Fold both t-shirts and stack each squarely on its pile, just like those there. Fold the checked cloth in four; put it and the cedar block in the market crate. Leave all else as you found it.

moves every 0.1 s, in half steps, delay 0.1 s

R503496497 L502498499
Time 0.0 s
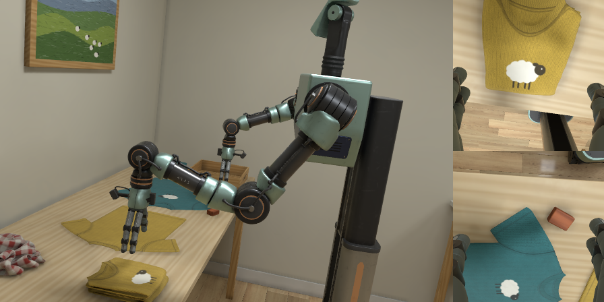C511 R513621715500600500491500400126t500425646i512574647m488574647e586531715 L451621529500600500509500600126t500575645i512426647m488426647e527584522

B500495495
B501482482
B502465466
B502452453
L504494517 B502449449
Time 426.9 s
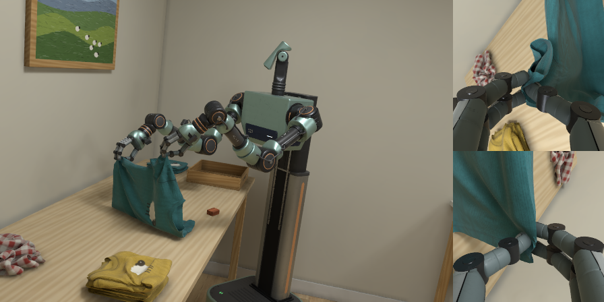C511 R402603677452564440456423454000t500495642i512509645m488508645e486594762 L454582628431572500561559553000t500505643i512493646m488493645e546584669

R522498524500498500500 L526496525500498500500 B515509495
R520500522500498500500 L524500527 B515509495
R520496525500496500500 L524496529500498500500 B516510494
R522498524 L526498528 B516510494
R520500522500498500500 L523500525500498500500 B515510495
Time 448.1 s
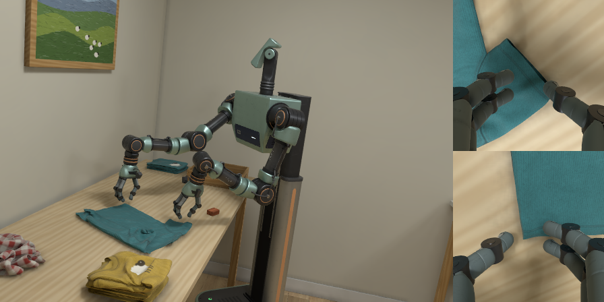C511 R409648688497600496435495424032t500475645i512524646m488524647e473588742 L476647655478597512579511560032t500525646i512476647m488476647e553622682

R500520497498500501500 L513524503496468498500
R500518497 L513522503497472497500
R500514497 L511518504499478498500
L507508502500488500500
R501500502
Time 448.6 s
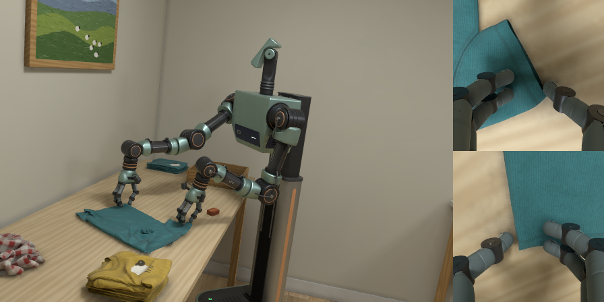C511 R409653687497600496435495424032t500475645i512524646m488524647e471586742 L478653656477597505563511577032t500525646i512476647m488476647e557623688

hold
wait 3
R504500502 L501500502
R504502502 L501502502
R503504500 L500504503
R501504502 L500506503
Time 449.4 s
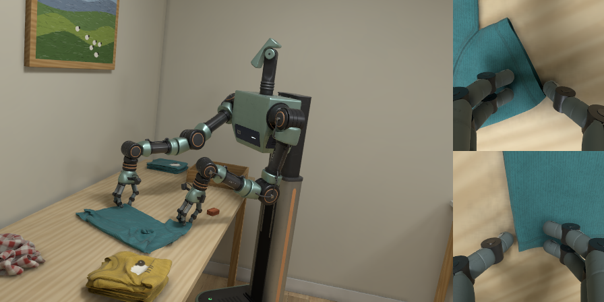C511 R409654687497600496435494424032t500475645i512524646m488524647e471586742 L478654655477597505563510577032t500525646i512476647m488476647e558623689

R501504502 L498506501
R503506503 L500506500
hold
R501506502 L500504500
hold
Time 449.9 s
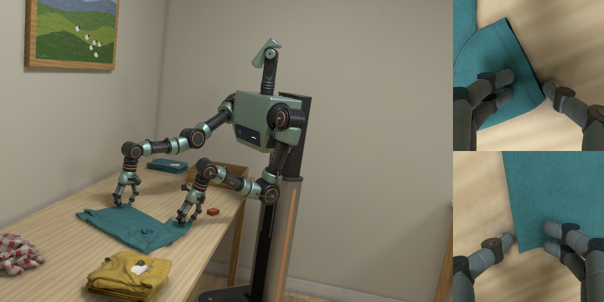C511 R409655687496600495435494424031t500475645i512524646m488524647e470585742 L478654656477597506563510577032t500525645i512476647m488476647e558623688

Rt500500501
hold
hold
R501508502500498500500 Lt500501501
R501508502503498497500 L499504498500500497500
R501508502505500496500 L497506500502500496500
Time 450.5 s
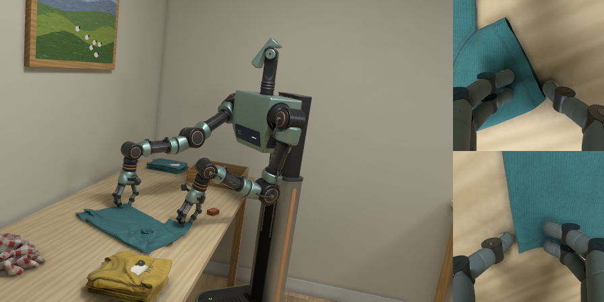C511 R409655687497600497435496424031t500475645i512524646m488524646e469582741 L478654656478597506563509577031t500524645i512476647m488476647e557623688

R500506500505500496500t500499501 L499506498505502496500t500502501
R501506502505500496500
L500504500502500499500
R502506506
Ri500502501m500502501
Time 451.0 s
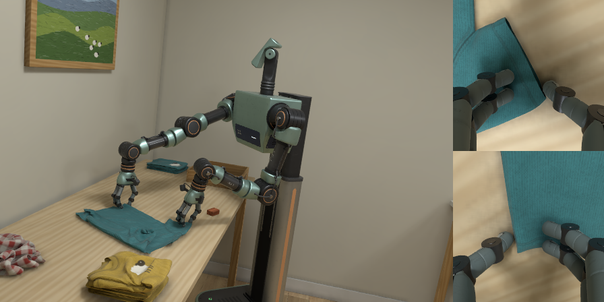C511 R409655687499600500435499424031t500474646i512523646m488523646e464571739 L478654656480598509564506577032t500525646i512476647m488476647e556623686

Rt500501499
hold
Ri500503501m500503501 Lt500502500
Rt500503499i500500501m500500501 Lt500498499i500502499m500502499
Rt500506499i500497500m500497500 L499504498t500494498i500504499m500505499
Rt500502500i500499500m500499500 L497504497t500489497i500508498m500508498
R505506506t500507498i500495499m500495499 L497504497502500499500t500483494i500512496m500512496
R505506506500500500500t500513495i500489497m500489497 L499502498t500480492i500516495m500516495
